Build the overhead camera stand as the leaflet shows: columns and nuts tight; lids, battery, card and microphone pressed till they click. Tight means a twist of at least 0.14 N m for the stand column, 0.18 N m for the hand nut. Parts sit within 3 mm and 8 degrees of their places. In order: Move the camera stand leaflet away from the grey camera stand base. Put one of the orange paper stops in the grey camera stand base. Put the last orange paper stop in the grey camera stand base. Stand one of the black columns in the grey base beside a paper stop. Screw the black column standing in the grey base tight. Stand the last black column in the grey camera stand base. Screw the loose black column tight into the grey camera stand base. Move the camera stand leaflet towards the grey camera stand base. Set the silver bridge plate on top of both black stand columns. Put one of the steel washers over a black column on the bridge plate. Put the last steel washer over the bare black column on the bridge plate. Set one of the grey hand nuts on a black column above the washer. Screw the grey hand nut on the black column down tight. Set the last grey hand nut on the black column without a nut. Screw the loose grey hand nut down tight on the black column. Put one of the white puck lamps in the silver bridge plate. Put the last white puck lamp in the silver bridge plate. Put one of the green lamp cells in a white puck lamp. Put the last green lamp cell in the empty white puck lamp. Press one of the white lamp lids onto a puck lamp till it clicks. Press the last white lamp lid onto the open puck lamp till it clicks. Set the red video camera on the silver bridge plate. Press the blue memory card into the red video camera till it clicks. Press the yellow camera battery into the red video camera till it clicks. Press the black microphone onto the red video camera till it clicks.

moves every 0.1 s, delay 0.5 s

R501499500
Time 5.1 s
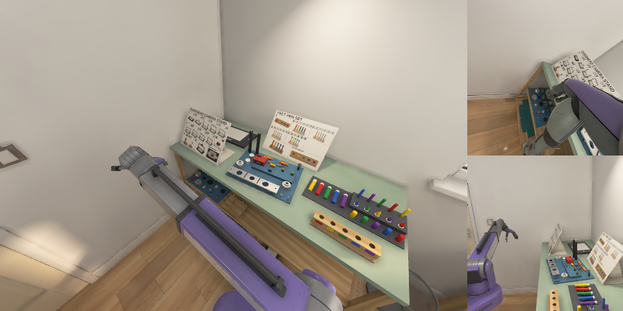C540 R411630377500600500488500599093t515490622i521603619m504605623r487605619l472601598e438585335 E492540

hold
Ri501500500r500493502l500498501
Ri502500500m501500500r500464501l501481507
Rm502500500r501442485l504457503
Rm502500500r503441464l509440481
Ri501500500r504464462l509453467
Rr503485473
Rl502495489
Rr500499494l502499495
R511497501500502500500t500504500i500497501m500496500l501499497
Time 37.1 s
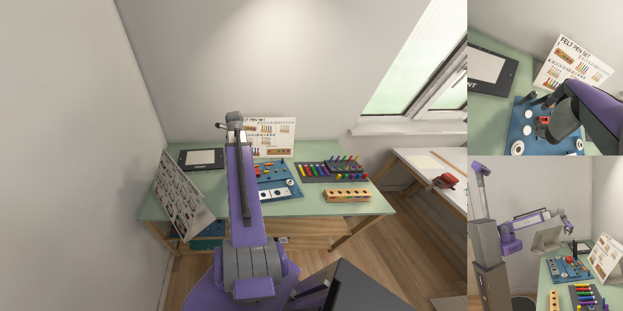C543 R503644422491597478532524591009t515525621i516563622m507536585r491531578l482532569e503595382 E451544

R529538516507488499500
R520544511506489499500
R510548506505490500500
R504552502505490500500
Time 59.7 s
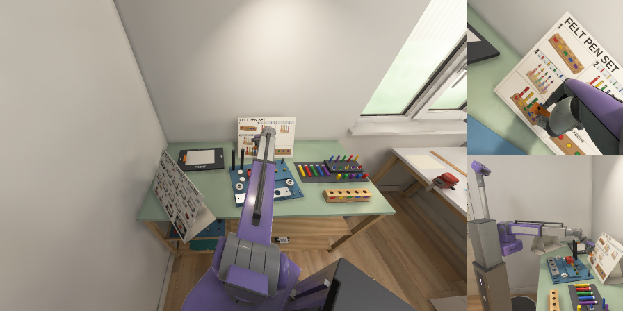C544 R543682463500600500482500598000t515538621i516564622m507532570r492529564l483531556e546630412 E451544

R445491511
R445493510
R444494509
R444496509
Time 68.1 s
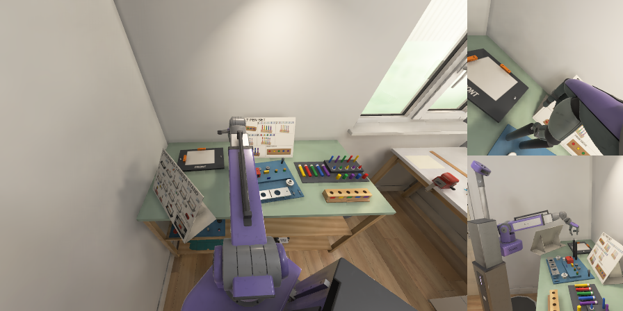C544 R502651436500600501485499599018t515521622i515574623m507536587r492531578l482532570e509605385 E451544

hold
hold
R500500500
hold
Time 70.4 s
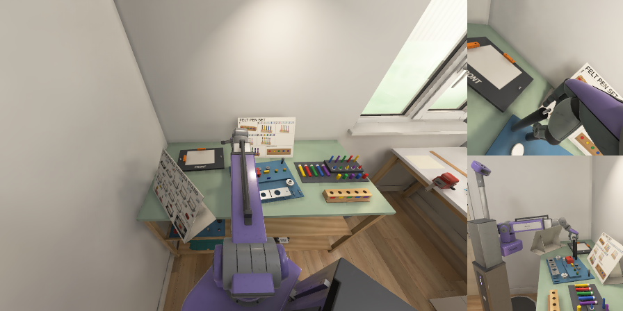C544 R504666435500600500485500599018t515522622i515573623m507536587r492531578l482532570e512617383 E451544

Rt499505500i500497500
Rt499504500i500497500
Rt500501500i500499500
Rt501508497i501491499m500500499r500500499l500500499
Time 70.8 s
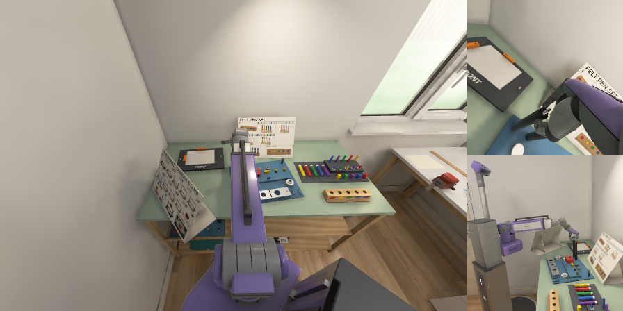C544 R504666435500600500485500599010t515528622i515570623m507536587r492531578l482532570e512617383 E451544

Rt502516494i502483497m500498496r500499496l501499497
Rt502521491i503479494l502499496
Rt503521491i503481495m500498496r500499496l502500496
Rt503523491i504479494m500498496r500499496l502500496
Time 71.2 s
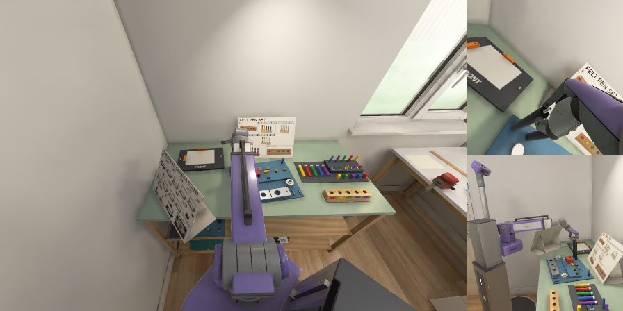C544 R504666435500600500485500599005t515532623i515567623m507536587r492531578l482532570e512617383 E451544

Rt503522491i504478494m500498496r500499496l501499496
Rm500499496r500499496l501499496
Rm500499496r500499496l500499496
Rm500499496r500499496
R500497499m500499496r500499496l500500498
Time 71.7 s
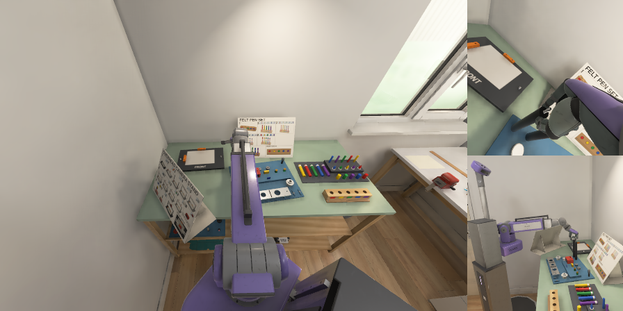C544 R504666435500600500485500599001t515533622i515565623m507534583r492530574l483531566e512617383 E451544

R500489499m500500496r500500496
R498481500500499500500
R486479503500496500500m500500497r500500497l500501499
R471482507500493500500
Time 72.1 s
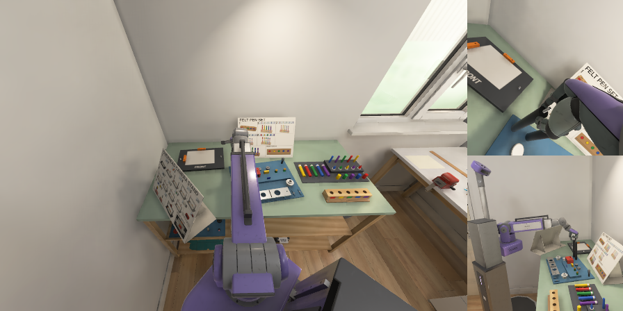C544 R504666435500600500485500599000t515534622i517565623m507532578r492529570l484530560e512617383 E451544

R459488510500491500500t504521491m500501498r500500497
R454493511500491500500
R452496511500491500500
R451497512501490500500
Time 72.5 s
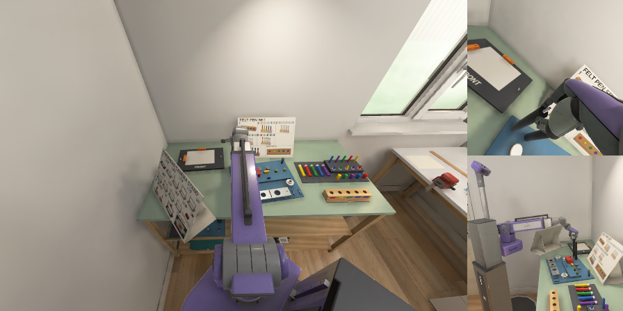C544 R504663435500600500485500599000t515534622i517565623m507532573r492528566l483530558e512614383 E451544

R452497512501490501500
R452497511500490501500
R451497511500490501500
R451497512500490501500
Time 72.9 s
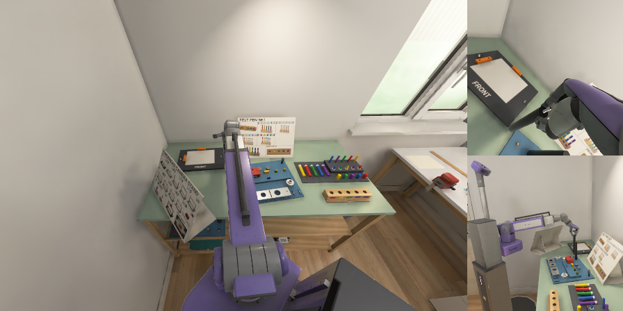C544 R489657439500600500474501597000t516534622i517565623m507532570r492528564l483531557e502610388 E451544

R452497512500491501500
R452496512500491500500
R451496511501490501500
R451496511501490501500t504521491
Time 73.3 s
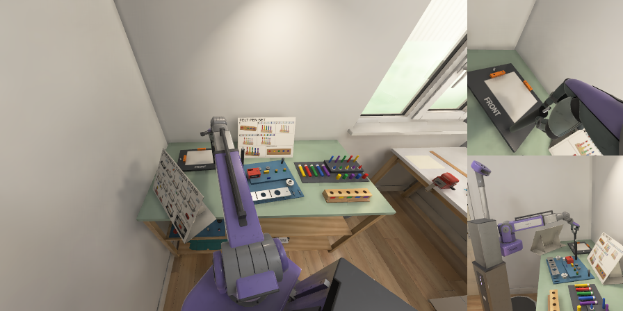C543 R464653444500600500461500592000t516534622i517565623m507533570r492528564l483531557e483605396 E451544

R452497511500490501500
R453496511500491501500
R452496512500491501500
R453496512501491501500
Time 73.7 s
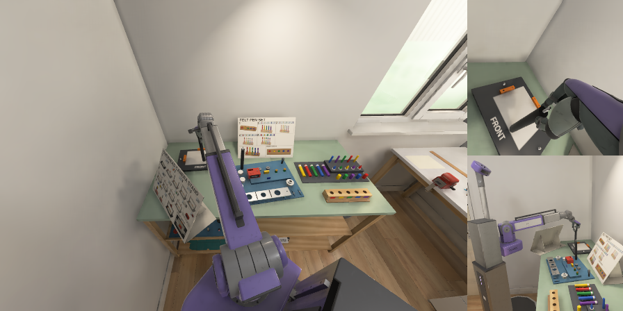C543 R444652449501600499449501586000t516534622i517565623m507533570r492528564l483531557e469604404 E451544

R455497511501491500500
R460498509501491501500
R471502506500493501500
R484505504500496501500
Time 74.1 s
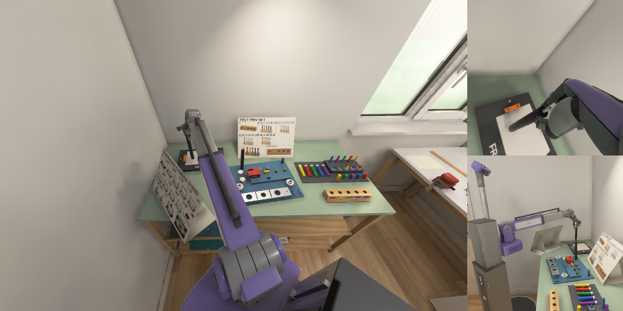C543 R424651454500600499437501578000t517534622i517565623m507533570r492528564l483531557e454603412 E451544

R493504501500498501500
hold
hold
hold
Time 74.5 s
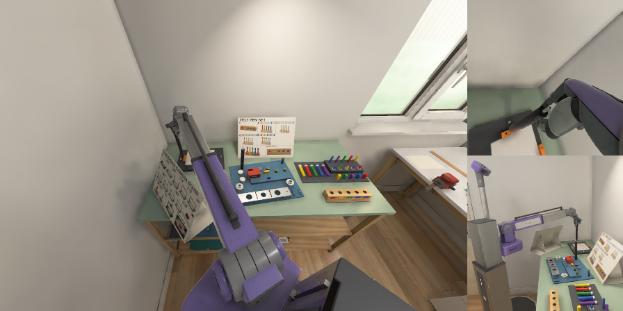C543 R405650459501600500428501569000t517534622i517565623m507533570r492528564l483531557e439602420 E451544

hold
hold
hold
R502498499
